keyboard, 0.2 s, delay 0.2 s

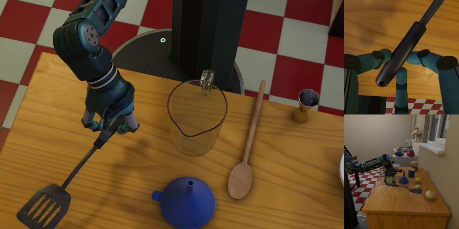R -112 1063 517, -7 100 -3, -84 -4 54, 24, tips 0 -26 152, 15 9 150, -15 9 150. Camera 1132, 1 89 45, 100 -2 0

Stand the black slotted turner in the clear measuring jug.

> d3 r10 s6 k1 q7 j5 x15 index 1 0 1 middle -1 0 0
